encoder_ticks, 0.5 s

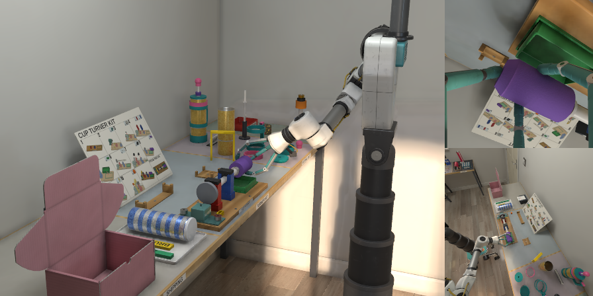R joints 29 61 -86 123 -22 -66 12, 508 -239 93, 79 -6 -61, 8 100 1, 56, tips 0 -32 198, 31 18 199, -31 18 199. Torso joints 481. Base. Camera -158 1979 869, 31 -90 -30, -95 -32 0
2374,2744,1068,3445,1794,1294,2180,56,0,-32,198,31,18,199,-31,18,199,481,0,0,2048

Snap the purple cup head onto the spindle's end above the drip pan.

2380,2690,1067,3444,1804,1249,2156,41,0,1,188,-17,-4,180,16,-6,179,481,0,0,2048
